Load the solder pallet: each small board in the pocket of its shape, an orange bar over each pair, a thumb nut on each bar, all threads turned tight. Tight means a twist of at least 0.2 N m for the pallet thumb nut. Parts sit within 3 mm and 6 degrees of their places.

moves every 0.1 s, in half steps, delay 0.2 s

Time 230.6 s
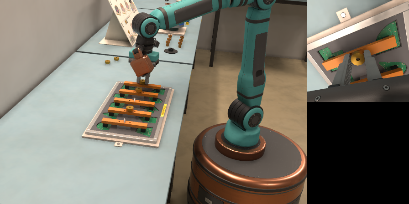C526 R497649594500600500586500449024

R501498502501644502500
R501498502501644502500
R501498502501644502500
R501498502501642502500
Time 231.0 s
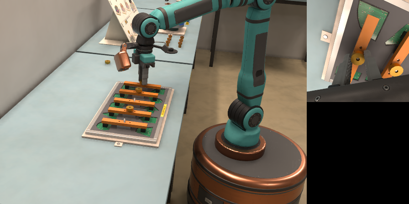C526 R497649593500600500520500402024

R501498502500642500500
R501498502502644499500
R501498502502644499500
R501498502502644499500
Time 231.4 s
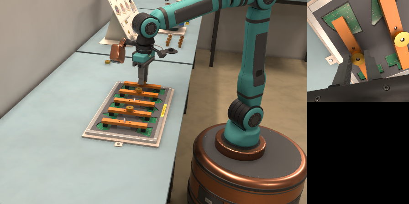C526 R497649593500600499442500418024

R501498504502644499500
R501498504502644499500
R501498504502644499500
R501498504502644499500
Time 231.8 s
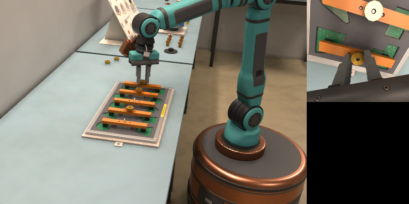C526 R497649593500600499401500487024

R501498504502638499500
R501498504500606500500
R503498503500568500511
R503498503500532500500
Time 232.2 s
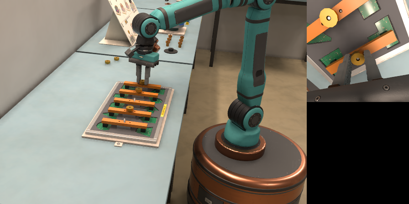C526 R497650593500600500422500563024

hold
hold
R501496502500492500500
R501496502500454500500
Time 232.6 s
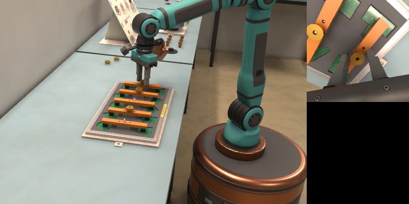C526 R497650594500600500438500578035

R501498502500410500500
R503498501500376500500
R503498501500362500500
R503498501500358500500
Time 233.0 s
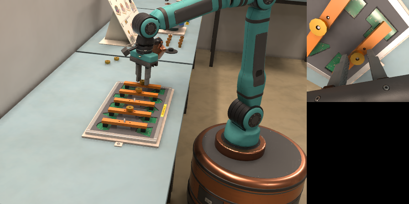C526 R497650594500600500417500556035

R503498501500358500500
R503498501500358500500
R503496501500358500500
R501496502500358500500
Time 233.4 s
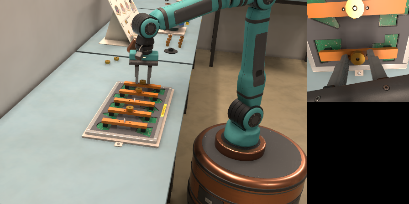C526 R497650593500600500402500479035

R501496502498358501500
R501498502498358501500
R503498503498358501500
R503498503500356500500
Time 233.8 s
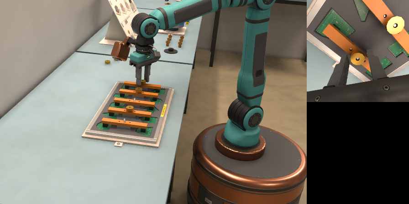C526 R497650593500600500449500414035

R503498501500356500500
R503498501500358500500
R501496502498358501500
R501496502498358501500
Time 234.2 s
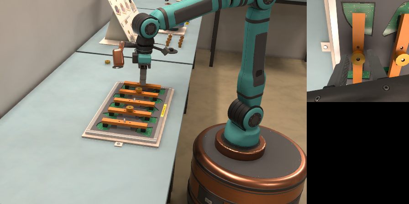C526 R497650593500600501528501404035

R501496502499358498500
R503498501500358500500
R503498501500358500500
R503498501500356500500
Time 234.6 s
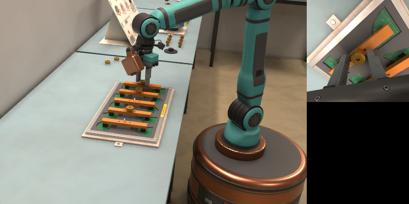C526 R497650594500600500589500455035

R501496502499356498500
R501498502499358498500
R501498502500358500500
R503498501500358500500
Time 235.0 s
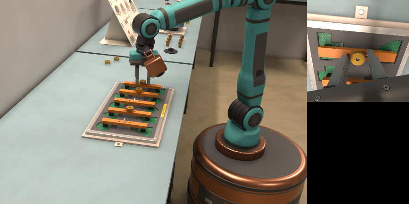C526 R497650593500600500594500535035

R503496501500364500500
R503496501500402500500
hold
hold
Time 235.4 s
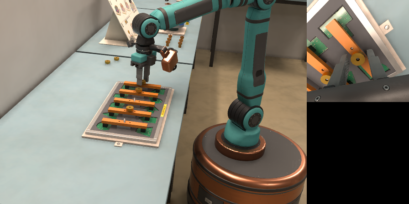C526 R497650593500600500541500591035

hold
hold
hold
R501498502500500500465
hold
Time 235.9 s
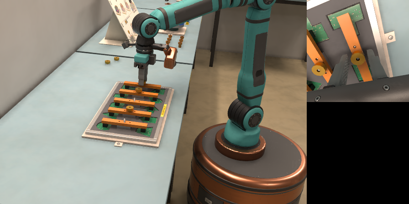C526 R497650593500600500527500596035

hold
hold
R501498502500524500500
R501498502500568500500
R501498502500608500500
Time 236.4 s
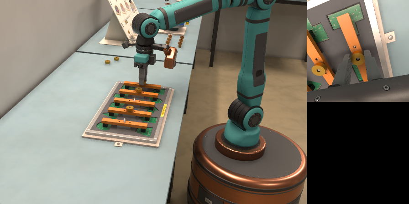C526 R497650593500600500527500596024

R501498502500632500500
R501498502500640500500
R501498502500644500500
R501498502500644500500
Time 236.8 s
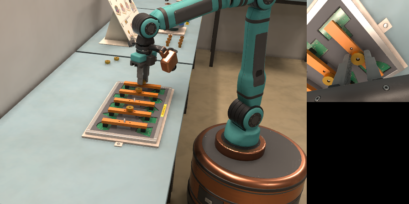C526 R497650593500600500582500557024

R501498502500644500500
R501498502500644500500
R501498502501644502500
R501498502501644502500
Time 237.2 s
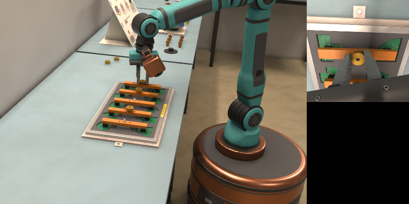C526 R497650593500600500599500489024

R501498502501644502500
R501498502501644502500
R501498502501644502500
R501498502501642502500
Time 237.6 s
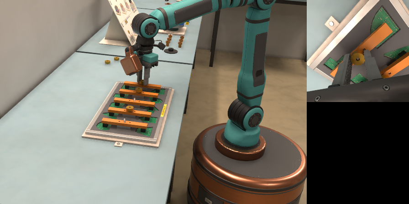C526 R497650593500600500560500420024

R501498502500642500500
R501498502500642500500
R501498502500644500500
R501498502502644499500
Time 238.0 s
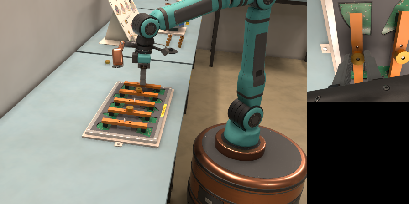C526 R497650593500600500483500402024

R501498502502644499500
R501498502502644499500
R501498502502642499500
R501498502502642499500
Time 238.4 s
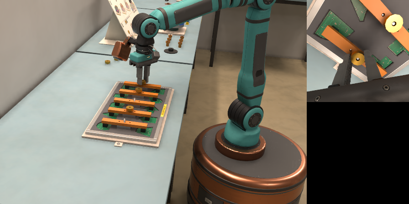C526 R497650593500600499411500455024

R501498502502642499500
R501498504502620499500
R501498502500576500500
hold
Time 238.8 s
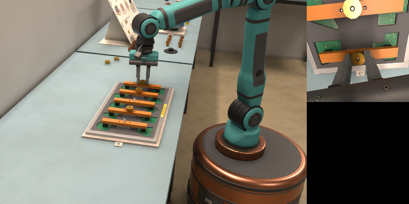C526 R497650594500600500405500531025

hold
hold
hold
R501498502501502502515
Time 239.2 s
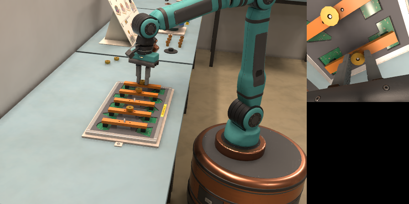C526 R497650593500600500410500544025

R501494502
R501480504
R501460508500498500500
R494438528500490500500
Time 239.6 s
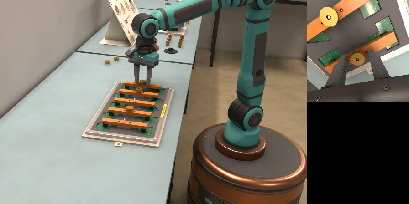C526 R497649594500600500411500545040

R484430556500480500500
R471446589500464500500
R464474614500450500500
R458498627500440500500
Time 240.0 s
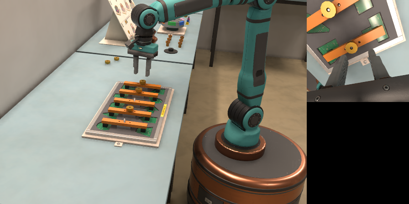C526 R494640601500600500407500536040

R456512632500434500500
R457516634500430500500
R457518634500430500500
R457518634501428502500
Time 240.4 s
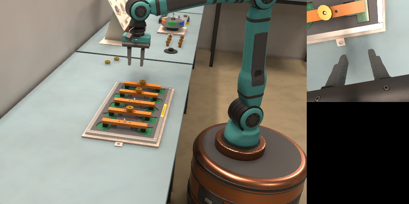C526 R487640622500600500400500501040

R457518634501428502500
R457518634503428501500
R457518634503430501500
R457520634503430501500
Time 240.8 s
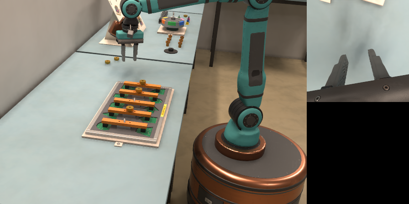C526 R479643643500600499408500461040

R457520634501430502500
R457518634500428500500
R456520632500430500500
R459522624501436502500
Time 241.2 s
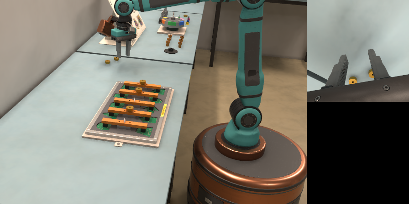C526 R471647665500600500431500428040

R465526611501444502500
R475526581501458502500
R484526552502472499500
R493518525502484499500
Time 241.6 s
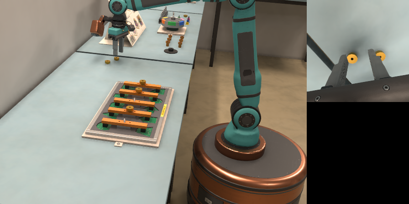C526 R464652685500600499461499408040

R497508510
hold
hold
hold
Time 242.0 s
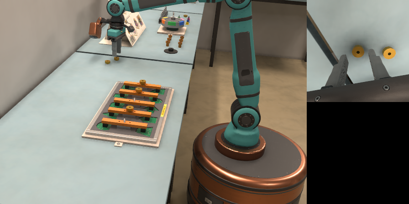C526 R463654687500600500465500406040

hold
hold
R501498497
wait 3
R504508499
R504518499
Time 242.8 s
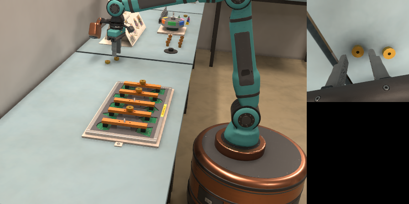C526 R463654687500600500465500406040

R504526499
R504526499
R504520499
R502516499
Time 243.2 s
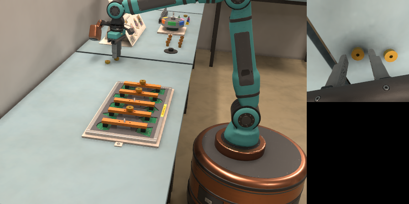C526 R464657687500600500465500406040

R502510499
R502506499500500500460
hold
hold
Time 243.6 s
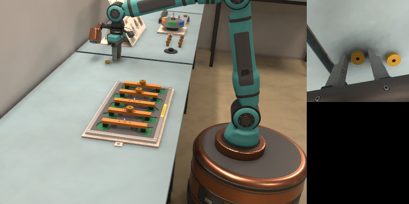C526 R464660687500600500465500406024

hold
R502496499
R501482497
R504466488501496502500
R510450459501486502500
R516446427500470500500
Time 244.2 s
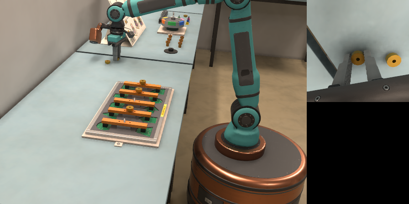C526 R464659687501600500465500406024

R522456394500450500500
R524468376500428500500
R526480367498406501500
R527484364497388499500
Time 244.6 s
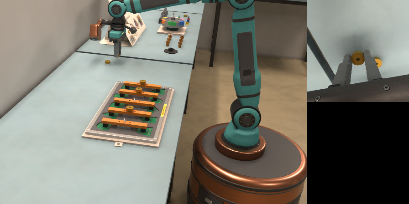C526 R466651675500600501484501401024

R527486364497378499500
R527486364499372498500
R527486364499372498500
R527486364497370499500
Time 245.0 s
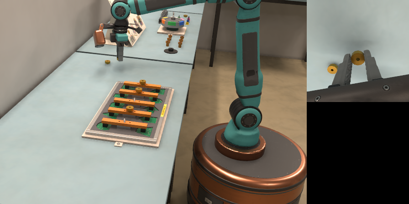C526 R471649650500600501553501415024

R527486364497370499500
R527486364497370499500
R527486364497370499500
R527486364497370499500
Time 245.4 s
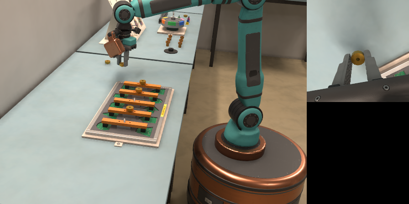C526 R475647630500600501594500465024

R527486364499370498500
R527486364500370500500
R528486366499370498500
R526486367497370499500
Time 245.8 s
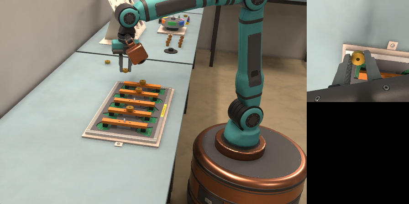C526 R479645607500600501593500537024

R526486367497372499500
R525486365497372499500
R527486364500376500500
R528486366500380500500
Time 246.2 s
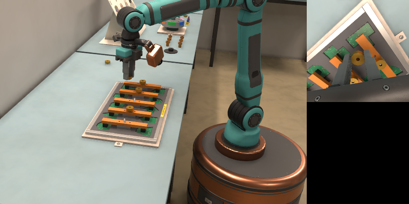C526 R484643582500600500534500594024

R527492375500396500500
R524496389499414498500
R518506417497440499500
R513514445498462501500
